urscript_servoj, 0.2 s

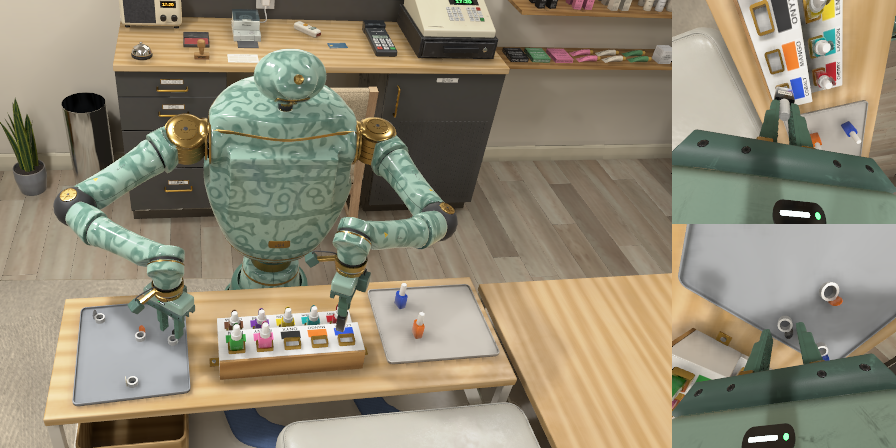R joints 69 59 -70 114 110 -110 -53, 446 -265 53, 1 0 -100, -63 -78 0, 34. L joints 89 24 -69 92 134 -138 0, 517 123 173, 0 0 -100, -89 46 0, 14. Torso joints 319. Base. Camera 1553 -163 1268, -76 18 -62, 15 98 9
servoj([1.2072, 1.0224, -1.2197, 1.9897, 1.9229, -1.9188, -0.9271]) # right
rq_move(176) # right
servoj([1.5530, 0.4166, -1.2096, 1.5995, 2.3310, -2.4060, 0.0014]) # left
rq_move(223) # left
set_torso([0.319])
set_base([0.000, 0.000, 0.0000])

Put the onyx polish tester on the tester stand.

servoj([1.5530, 0.3531, -1.1952, 1.5574, 2.3374, -2.4384, -0.1165]) # left
rq_move(255) # left
set_base([0.000, 0.000, 0.0001])
